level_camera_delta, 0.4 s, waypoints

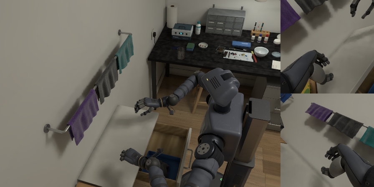R -71 1155 1082, -75 65 -13, -64 -76 -10, 35, tips 15 22 124, 21 72 125, 4 72 125, -13 72 122, -27 74 109. L -129 1210 784, -33 90 27, 69 43 -59, 33, tips 15 -23 124, 21 -70 125, 4 -71 126, -13 -70 122, -28 -73 109. Base. Camera 1458, -4 68 74, 100 6 0

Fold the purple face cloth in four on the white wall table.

R478486472495509518494t500503500i500498500m500499500r500499500l499499500 L467477483517487522490t500491499i500504499m500503499r500501500l500501500 B500500501
